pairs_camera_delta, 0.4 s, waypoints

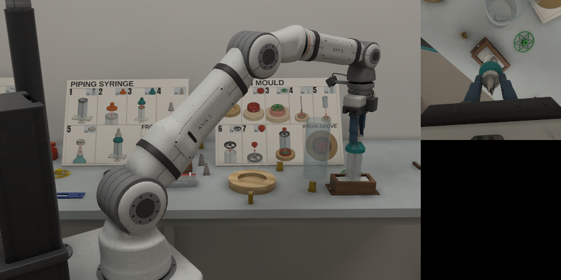R 404 -11 1284, 2 95 30, 62 -24 74, 33. Base. Camera 1405, -1 -95 -30

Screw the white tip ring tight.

position x=+0 y=+0 z=+0 rotation rx=+0.9 ry=+40.5 rz=+12.7 grip=-6 | base forward=+0 left=+0 turn_left=+0.0
